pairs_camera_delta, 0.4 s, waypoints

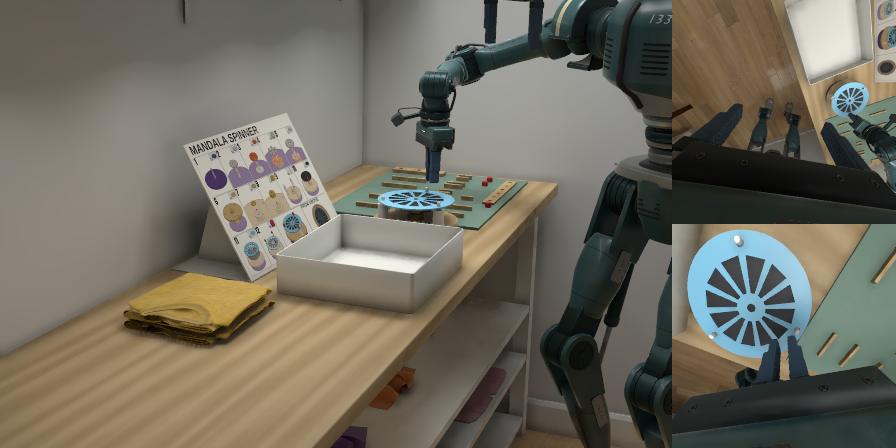R 220 -108 2300, -1 96 28, -28 -27 92, 12. L 326 -342 1870, 0 96 28, -52 -24 82, 110. Base. Camera 668, 0 -96 -28

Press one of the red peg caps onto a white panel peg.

R: position x=+88 y=+5 z=+115 rotation rx=+0.8 ry=-12.4 rz=-3.6 | L: position x=+0 y=+0 z=+0 | base forward=+0 left=+0 turn_left=+0.0
